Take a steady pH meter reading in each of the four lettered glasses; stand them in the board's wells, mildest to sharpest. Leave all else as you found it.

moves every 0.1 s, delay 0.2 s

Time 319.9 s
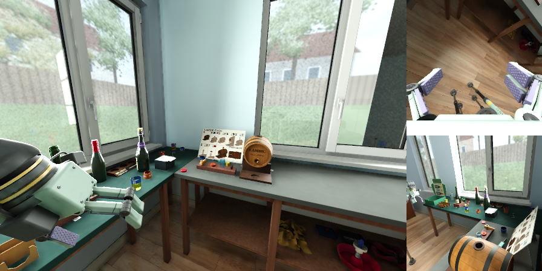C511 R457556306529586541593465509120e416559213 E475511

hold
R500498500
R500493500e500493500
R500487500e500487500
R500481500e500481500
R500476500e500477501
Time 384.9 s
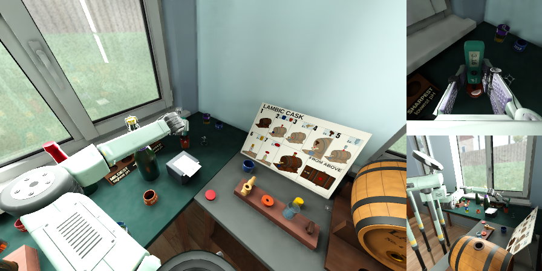C538 R473610410501560580600500499031e421570287 E494538

hold
hold
hold
hold
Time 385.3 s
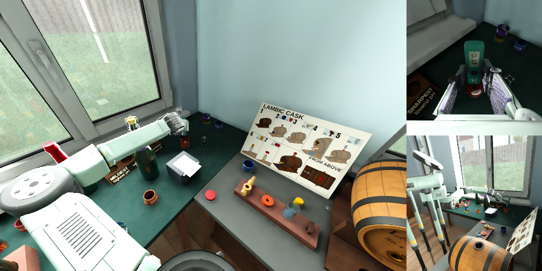C538 R473610410501560580600500499031e421570287 E494538

hold
hold
hold
hold
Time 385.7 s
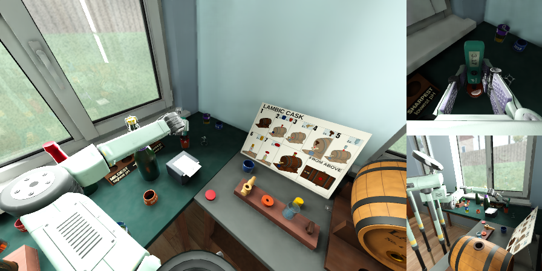C538 R473610410501560580600500499031e421570287 E494538

hold
hold
hold
hold
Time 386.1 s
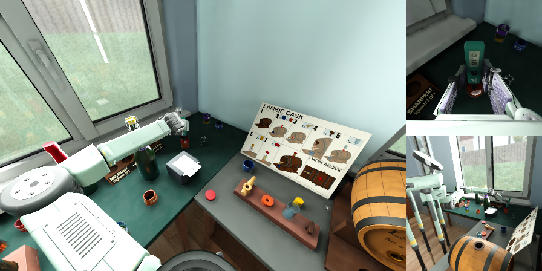C538 R473610410501560580600500499031e421570287 E494538

hold
hold
hold
hold
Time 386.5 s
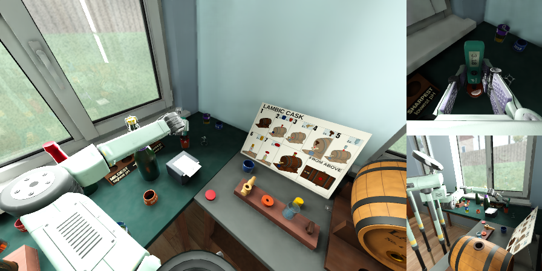C538 R473610410501560580600500499031e421570287 E494538

hold
hold
hold
hold
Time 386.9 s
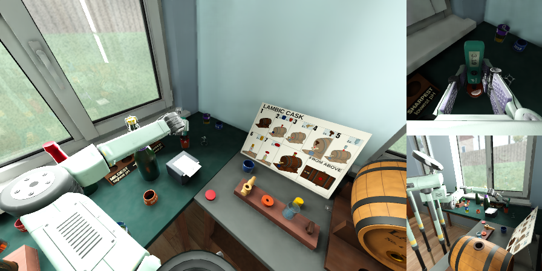C538 R473610410501560580600500499031e421570287 E494538

hold
hold
hold
hold
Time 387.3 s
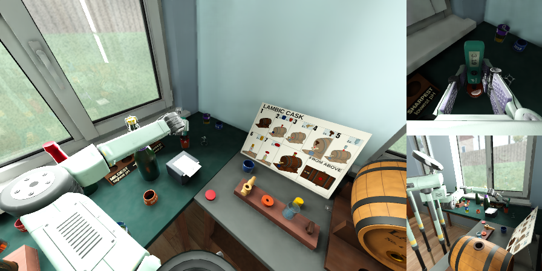C538 R473610410501560580600500499031e421570287 E494538

hold
hold
hold
hold
